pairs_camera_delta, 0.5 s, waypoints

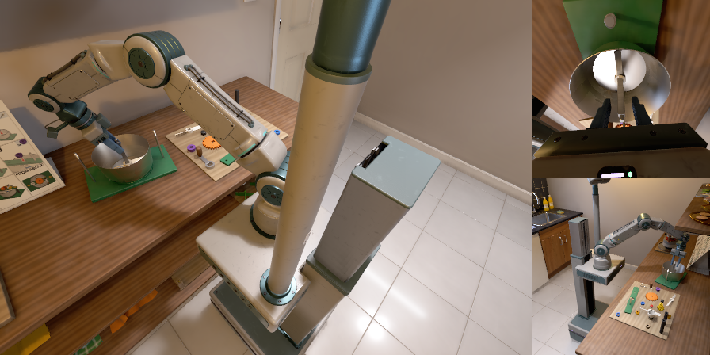R -502 -106 804, 25 48 84, -57 -63 53, 37. Base. Camera 678, 6 -67 -74

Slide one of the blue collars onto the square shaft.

position x=+73 y=-61 z=-7 rotation rx=-0.4 ry=+5.8 rz=+6.7 grip=+8 | base forward=+0 left=+0 turn_left=+0.0
